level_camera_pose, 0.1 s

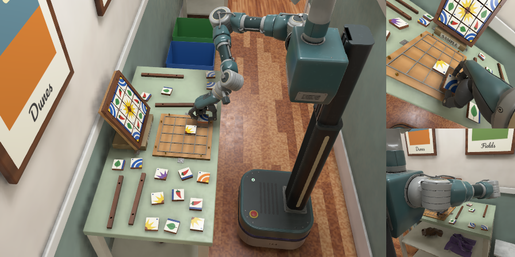R 37 1071 1007, -1 99 -15, -100 0 9, 24, tips 16 20 106, 17 74 107, 7 45 63, -10 42 56, -22 41 51. Base. Camera 1105, 0 74 67, 100 0 0
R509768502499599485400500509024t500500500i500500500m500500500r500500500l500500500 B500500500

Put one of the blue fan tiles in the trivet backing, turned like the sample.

R510769502503599489401504509009t501509498i501491497m500500501
